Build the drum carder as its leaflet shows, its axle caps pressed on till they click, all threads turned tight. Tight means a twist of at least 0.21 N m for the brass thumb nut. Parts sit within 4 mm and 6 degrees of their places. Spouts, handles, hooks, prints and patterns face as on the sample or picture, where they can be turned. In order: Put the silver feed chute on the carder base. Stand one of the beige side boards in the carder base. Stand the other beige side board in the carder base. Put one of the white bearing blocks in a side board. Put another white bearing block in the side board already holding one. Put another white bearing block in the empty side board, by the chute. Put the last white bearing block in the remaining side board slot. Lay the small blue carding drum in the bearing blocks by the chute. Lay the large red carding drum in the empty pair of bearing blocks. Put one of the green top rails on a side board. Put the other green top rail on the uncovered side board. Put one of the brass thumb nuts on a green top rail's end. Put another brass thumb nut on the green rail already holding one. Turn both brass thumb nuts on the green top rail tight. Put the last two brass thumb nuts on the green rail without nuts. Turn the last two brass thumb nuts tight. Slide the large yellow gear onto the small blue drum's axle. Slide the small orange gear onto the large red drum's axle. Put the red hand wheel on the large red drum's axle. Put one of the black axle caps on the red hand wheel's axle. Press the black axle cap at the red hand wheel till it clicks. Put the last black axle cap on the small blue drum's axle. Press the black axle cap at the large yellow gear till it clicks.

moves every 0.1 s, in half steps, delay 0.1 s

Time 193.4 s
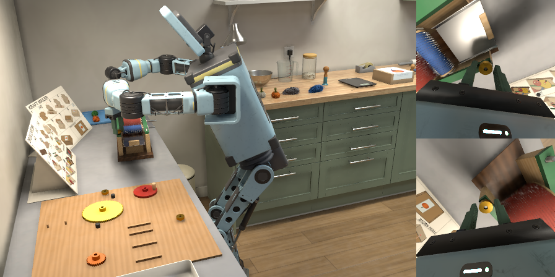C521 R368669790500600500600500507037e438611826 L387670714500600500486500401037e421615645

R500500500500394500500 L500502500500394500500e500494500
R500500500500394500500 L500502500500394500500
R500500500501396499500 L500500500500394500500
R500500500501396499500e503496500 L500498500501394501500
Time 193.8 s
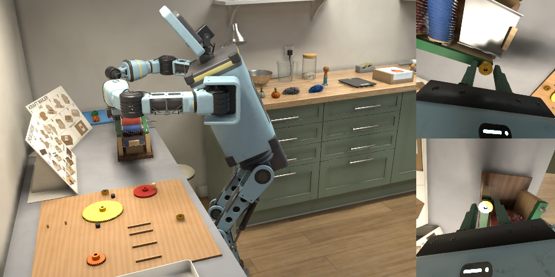C521 R368669791500600500573500568037e438612826 L387670714500600500552500414037e421614645

R500500500500394500500 L500500500501396501500
R500498500500394500500 L500500500500396500500
R500500500500394500500 L500500500500394500500
R500502500500394500500 L500500500500394500500
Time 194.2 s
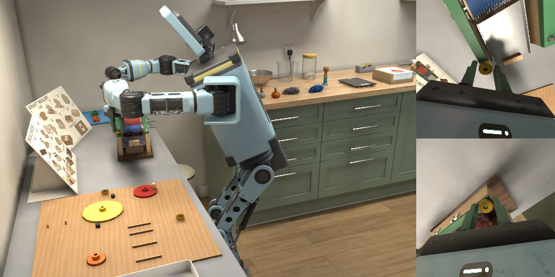C521 R368669790500600500494500600037e438612826 L387670714500600500599500485037e421614645

R501500501500394500500 L500500500500394500500
R501500501500394500500 L500500500500394500500
R500500500501396499500 L500500500501394501500
R500502500501396499500e497498497 L500500500501394501500
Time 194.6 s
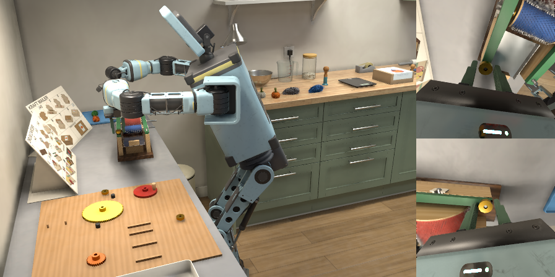C521 R369669791500600500433499574037e438612826 L387670714500600500586500551037e421615645

R500500500500394500500 L500500500500396500500
R500500500500394500500 L500500500500396500500e500492503
R500500500500394500500 L501500501500394500500
R500500500501394499500 L500500500500394500500
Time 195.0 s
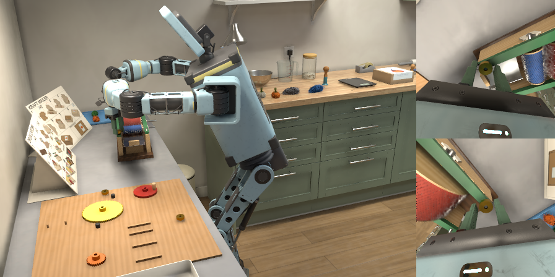C521 R369669791499600500400499505037e438612826 L387669714500600500526500597037e421614645

R500502500501394499500 L500502500500394500500
R500500500499394499500 L500500500500394500500
R500500500499396499500 L500500500500394500500
R499498501500396500500 L500500500500394500500
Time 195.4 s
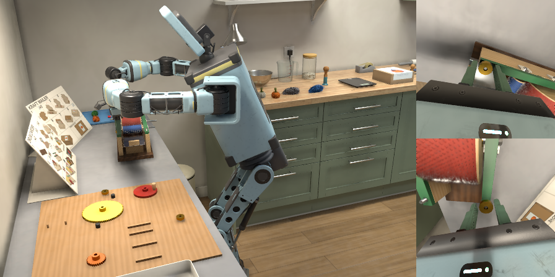C521 R369669791499600500432499427037e438613826 L387670714500600500442500581037e421614645

R500500500501394499500e499494499 L500500500500396500500
R500500500501394499500 L500500500500396500500
R499500499500402500481 L499500499500402500481e500492500
R499498501500442500500 L500498500500440500500
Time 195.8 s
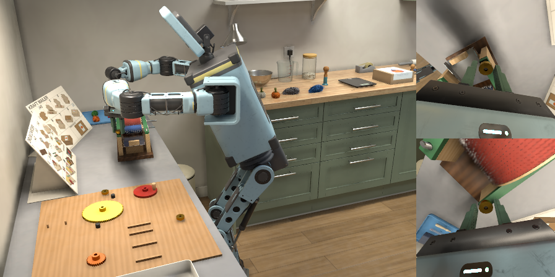C521 R368669791499600500497500400037e438613826 L387670714500600500403500523029e421614645

R501500501500490500500 L500500500500490500500
R500502500500544500500 L500502500500546500500
R500502500500584500500 L500502500500586500500
R500500500500602500500 L500502500500602500500
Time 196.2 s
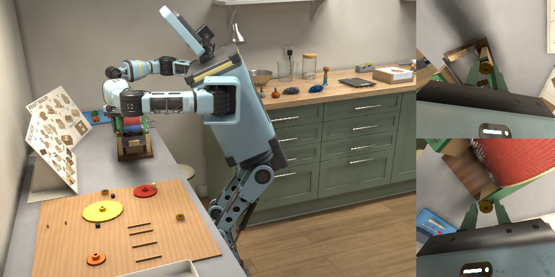C521 R369669791500600500469500405030e438613826 L387670714500600500414500551027e421613645

R501500501500606500500 L500502500500604500500
R501500501500606500500 L500502500500606500500
R501500501500606500500 L500502500500606500500
R501500501501606501500e501492501 L500502500500606500500
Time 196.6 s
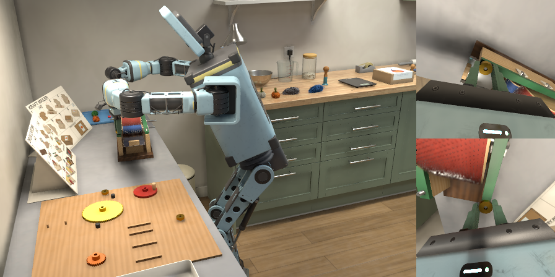C521 R368669790500600500411500455029e438613826 L387670714500600501474499597027e421614645

R501500501501606501500 L500502500500606500500
R501500501500606500500 L500502500499606501500
R501500501499606501500 L500502500497606500500
R501500501499606501500 L500502500499604499500
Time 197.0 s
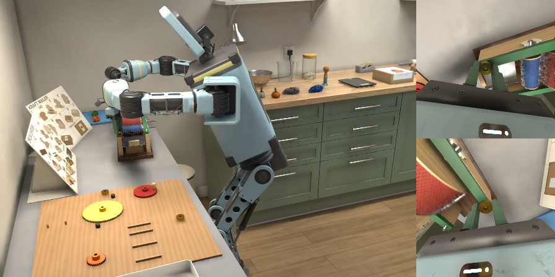C521 R368669790500600500405500531029e438612826 L387670714500600500550500587027e421615645

R501500501500606500500 L500502500500604500500
R503500500500606500500 L500502500500606500500
R503500500500606500500e500492500 L500502500500606500500
R503500500500606500500 L500502500500606500500
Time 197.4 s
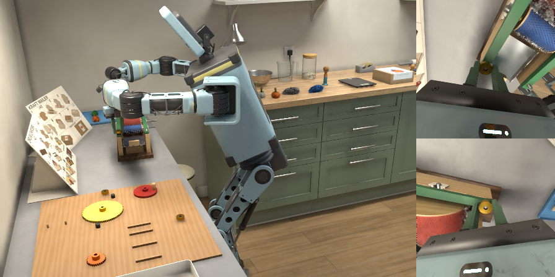C521 R368669790499600500454500589029e438612826 L387670714500600500596500527027e421615645

R503500500500606500500 L500502500500606500500
R501500499500604500500 L500502500500606500500
R501500499500604500500 L500502500500606500500
R501500499499606499500 L500502500500606500500e500494500
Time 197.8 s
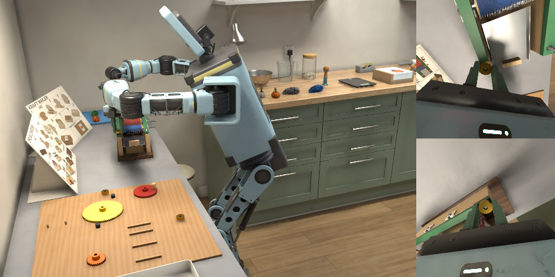C521 R368669791499600500529500596029e438612826 L387670714500600500587500451027e421615645

R501500499499606499500 L500502500499606501500
R501500499500606500500 L500502500499604501500
R501500499500606500500 L500502500499604499500
R501500499500606500500e499494499 L500502500499606499500
